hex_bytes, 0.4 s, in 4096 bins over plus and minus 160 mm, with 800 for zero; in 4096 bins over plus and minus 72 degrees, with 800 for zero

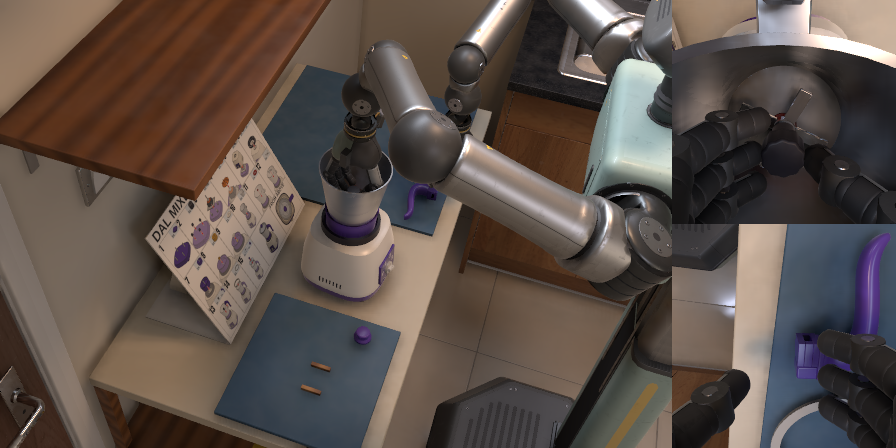R 311 1199 1255, 0 100 1, -99 0 13, 41, tips 0 -30 145, 23 29 147, 0 29 147, -23 29 146. L 84 1040 1044, -1 100 0, 84 1 -55, 23, tips 0 21 145, 23 -17 147, 0 -20 147, -23 -17 147. Base. Camera 1291, 3 74 67, 100 -5 0

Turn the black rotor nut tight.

800800800800800800AB78008008008008008008008008008008008007EF808806801808BE2F0E8007A97D180080E7F180081B7F080080E7F1800800800
